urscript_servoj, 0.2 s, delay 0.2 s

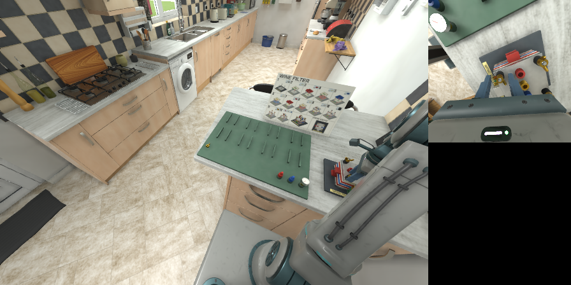R joints 15 28 -16 102 10 51 -107, 503 -233 111, -1 0 -100, 94 -33 -1, 38. Torso joints 581. Base. Camera -6 183 669, 59 27 -76, 42 -91 0
servoj([0.2614, 0.4974, -0.2878, 1.7870, 0.1724, 0.8876, -1.8624])
rq_move(168)
set_torso([0.581])
set_base([0.000, 0.000, 0.0000])

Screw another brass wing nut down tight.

rq_move(240)
set_base([0.000, 0.000, 0.0001])
